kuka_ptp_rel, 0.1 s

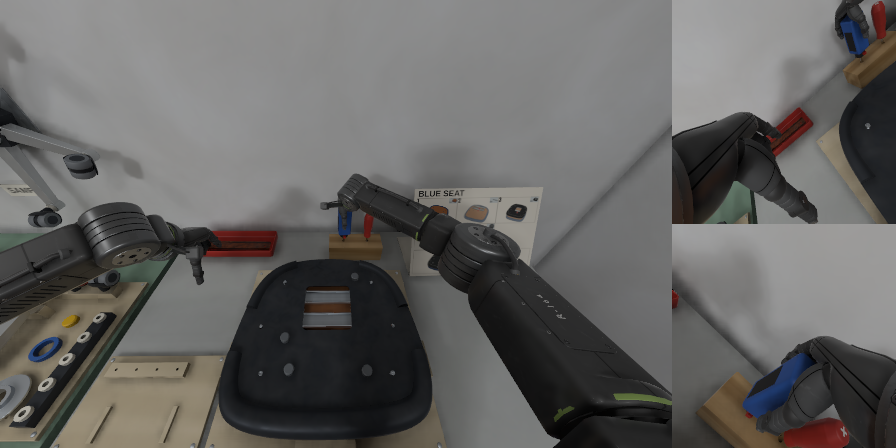R joints 76 9 -82 53 48 -57 47, 702 -23 957, 3 1 -100, 100 9 3, 65, tips 13 1 105, 17 78 105, 3 78 105, -10 77 102, -23 78 90. L joints 57 77 -53 133 58 -76 55, 450 279 1052, 0 0 -100, -100 0 0, 61, tips 13 11 103, 13 -89 104, 5 -37 63, -9 -34 56, -18 -33 50. Torso joints 766. Base. Head 0 42. Camera 138 2 1443, 74 0 -67, 0 -100 0

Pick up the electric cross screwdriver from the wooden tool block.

R: GRIP(56.7)
R: SET_middle({middle_x 0.0, middle_y -1.3, middle_z 0.0})
R: SET_ring({ring_x 0.0, ring_y -1.9, ring_z 0.0})
R: SET_little({little_x -0.7, little_y -4.6, little_z -0.5})
L: GRIP(60.4)
